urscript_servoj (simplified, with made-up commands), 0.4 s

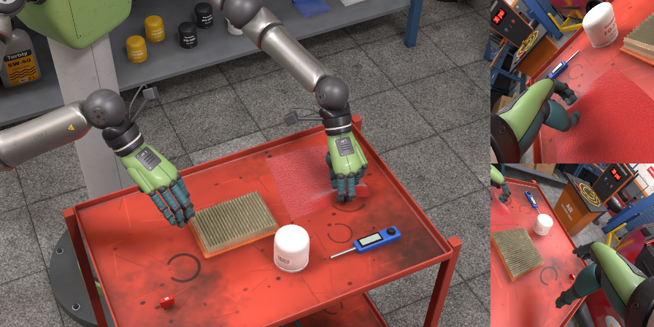R joints 38 52 -27 111 46 -85 33, 559 -315 191, 0 0 -100, 100 0 0, 96, tips 15 -12 123, 21 106 124, 4 106 125, -13 107 122, -28 104 102. L joints 59 1 -40 33 48 -50 -22, 746 41 14, 1 -1 -100, -80 60 -1, 23, tips 16 -32 122, 23 -72 125, 6 -69 124, -10 -40 59, -22 -40 53. Camera 1258 -973 1275, -42 55 -72, 81 59 -2
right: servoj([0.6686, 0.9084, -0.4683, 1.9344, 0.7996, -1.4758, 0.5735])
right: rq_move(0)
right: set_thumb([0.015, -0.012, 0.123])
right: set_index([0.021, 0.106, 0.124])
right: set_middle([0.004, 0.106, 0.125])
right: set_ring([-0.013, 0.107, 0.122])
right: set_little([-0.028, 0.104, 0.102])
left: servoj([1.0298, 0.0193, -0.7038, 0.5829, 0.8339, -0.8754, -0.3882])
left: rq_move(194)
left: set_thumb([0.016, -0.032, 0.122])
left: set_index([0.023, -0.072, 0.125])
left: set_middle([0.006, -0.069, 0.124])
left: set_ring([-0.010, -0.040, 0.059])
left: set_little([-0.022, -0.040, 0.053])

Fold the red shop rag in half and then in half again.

right: servoj([0.6696, 0.9073, -0.4692, 1.9334, 0.7989, -1.4762, 0.5731])
left: servoj([1.0006, 0.0451, -0.7094, 0.6408, 0.8209, -0.8945, -0.3636])
left: rq_move(230)
left: set_thumb([0.016, -0.039, 0.121])
left: set_index([0.023, -0.063, 0.124])
left: set_middle([0.006, -0.063, 0.123])
left: set_ring([-0.010, -0.041, 0.057])
left: set_little([-0.021, -0.041, 0.051])
